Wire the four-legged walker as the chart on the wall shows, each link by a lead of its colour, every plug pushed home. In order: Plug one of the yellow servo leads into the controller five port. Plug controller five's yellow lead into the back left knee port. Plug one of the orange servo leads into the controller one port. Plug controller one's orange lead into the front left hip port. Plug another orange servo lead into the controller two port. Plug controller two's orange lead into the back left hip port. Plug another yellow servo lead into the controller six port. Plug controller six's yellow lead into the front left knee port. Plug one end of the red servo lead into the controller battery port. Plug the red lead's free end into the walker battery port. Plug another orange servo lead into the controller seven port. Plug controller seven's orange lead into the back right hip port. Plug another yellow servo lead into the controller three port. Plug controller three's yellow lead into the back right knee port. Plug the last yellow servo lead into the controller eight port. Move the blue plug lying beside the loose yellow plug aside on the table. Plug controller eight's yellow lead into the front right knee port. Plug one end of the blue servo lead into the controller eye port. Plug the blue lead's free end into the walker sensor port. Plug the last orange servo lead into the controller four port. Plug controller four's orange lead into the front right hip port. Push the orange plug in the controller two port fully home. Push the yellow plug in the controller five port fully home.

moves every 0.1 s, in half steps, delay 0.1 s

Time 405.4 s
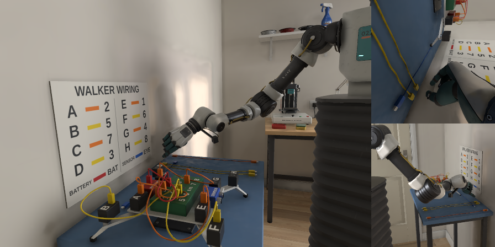C510 R477570467430566527465500406005t516532625i516562625m506543574r490540566l479539559e591526508

R499552496496498493500
R493556497
R484540502
R482522504
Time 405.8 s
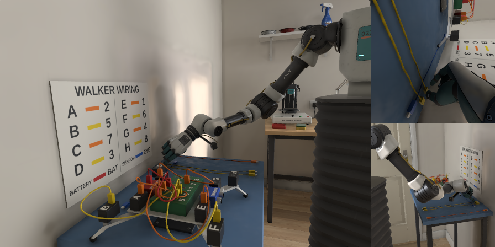C510 R476579467432569525466500406005t516532625i516562625m506543574r490540566l479539559e590527503

R487510505
R493500504
Rt500499500
R502498500500500498500i500499500
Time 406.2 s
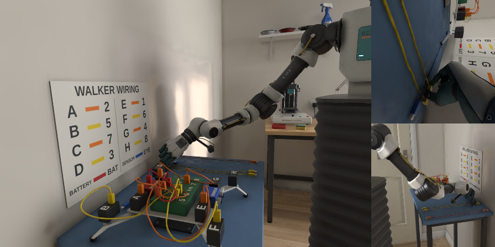C510 R473581468432569525466500406005t515533624i515562625m506543574r490540566l479539559e587527499

hold
hold
hold
Rt500505500i500495500
hold
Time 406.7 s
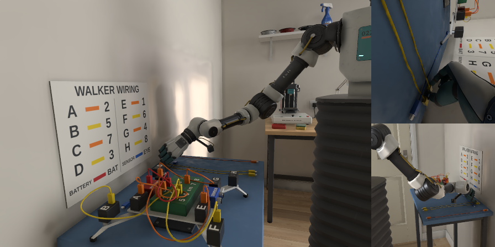C510 R473581467432569524466500406005t515532624i515562626m506543574r490540566l479539559e587527499

Rt500505500i501494500
Rt501503499i501495498
Rt501509497i502489496m500501498r500501498l500501499
Rt502514495i503484494m500500497r500500497l500500497
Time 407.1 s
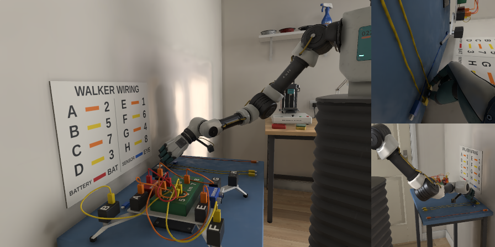C510 R473581467432569524466500406001t515535625i516560626m506543574r490540566l479539559e587527499

Rt502516494i503483494m500500497r500500497l501500497
Rm500500497r500500497l501500497
Rm500500497r500500497
Rm500500497r500500497l500500498
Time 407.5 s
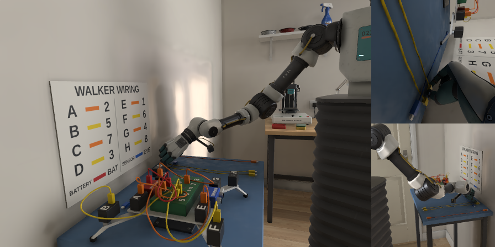C510 R473581467432569524466499406000t515536624i516559626m506544570r491540562l479539556e587527499

Rm500500497r500500497l500500498
R502496502
R502484500500502500500m500500497r499501498l500501498
R502466500498502500500
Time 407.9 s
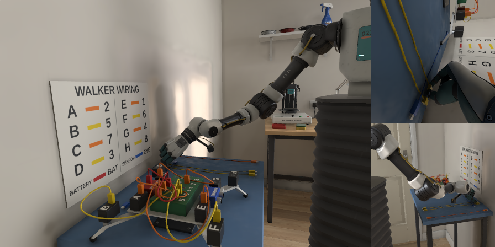C510 R473581468432570525466500406000t515536624i516559626m506544567r491540559l479539553e587527499

R501436496491506498500t501510497i502488496m500500497r500501498l500501498
R501416494487512495500t501506498i501492497m500501498l500501499
R498398490480516494500r500502499
R497396488476518493500
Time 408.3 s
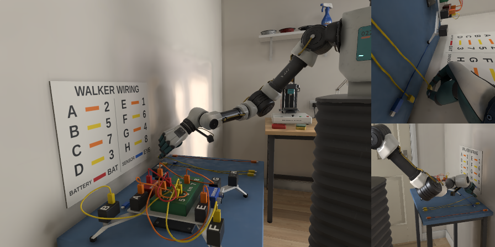C510 R473569467435573524460494409001t515535624i516558625m506545563r490541557l478541551e587525504

R497394486474518493500t501508498i501493498m500500501
R497394484472518494500
R498396482470520494500
R497398478470522494500
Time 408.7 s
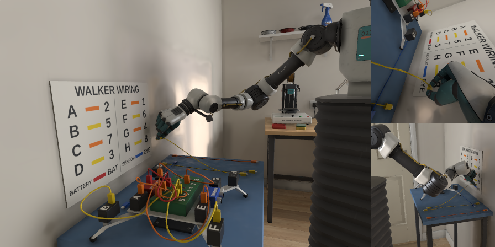C510 R472548464441579517448480417002t515535624i516559626m507545564r490543557l478541551e583518512

R499400476468522495500
R500404471468522493500
R501410467470522492500
R504414462470524494500
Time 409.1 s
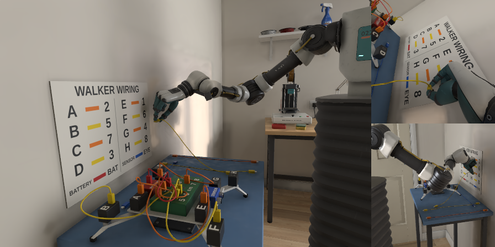C510 R472527458448585506433464435002t515535624i516559626m507545564r490543557l478541551e578511513

R510426451470524494500
R515442439470524492500
R518464426472526492500
R523484421474526492500
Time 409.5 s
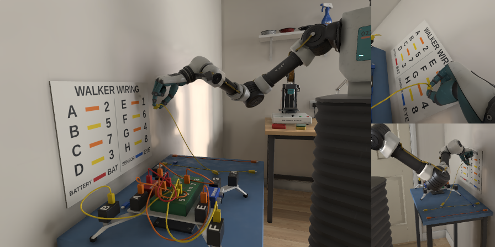C510 R473516448452588498423457453002t515535624i516559626m507545564r490543557l478541551e576514506

R527504418473526490500t501508498i502491498
R526514425473526490500i501492498
R527520426473526488500
R528518424473526488500
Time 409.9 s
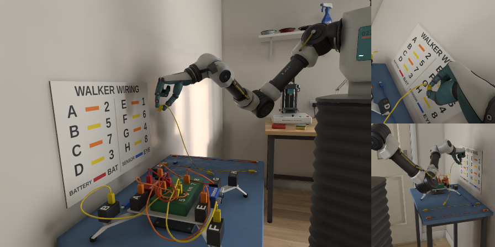C510 R478518432457590489413456476002t515535624i516559626m507545564r490543557l478541551e578523484

R530518424475524487500r500500501
R530516422475524487500
R530514422474524485500
R529514420472524484500
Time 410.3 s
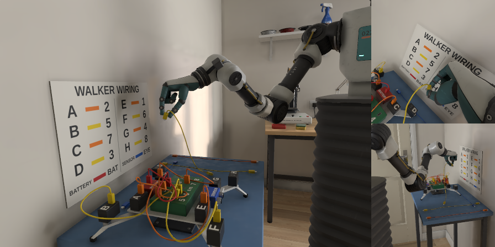C510 R484522416463591479407462500002t515535624i516559626m507545564r490542557l478541552e583527465

R527518418472524484500
R525526419472524486500
R519540420474522485500
R510556426472522486500
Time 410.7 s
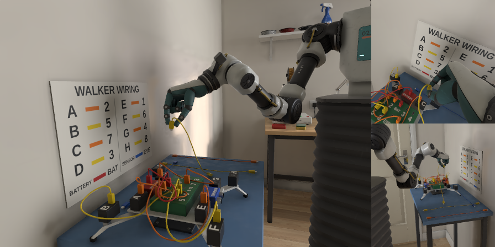C510 R489528397469589466406477524002t515535624i516559626m507545564r490543557l478541552e590526445

R498578445472522486500
R490594465473522488500
R489596488477518491500i502491497
R494582499482514494500t501510497i502490497m500500499r499500499
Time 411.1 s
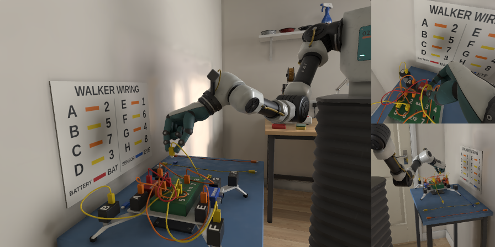C510 R488544388471585455409490539002t515535624i516559626m507545564r490543557l478541552e591525442

R497556507491508496500t501512496i502488496
R501532506t501510497i501490497r500501499
R503510503t501508498i501493498
hold
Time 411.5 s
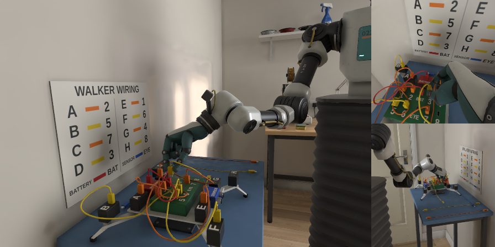C510 R487555389471583452410495544001t515535624i516559626m507545563r490543557l478541551e592526443

Ri501492497m500500501
Rr500499500
hold
R502500502498500498500
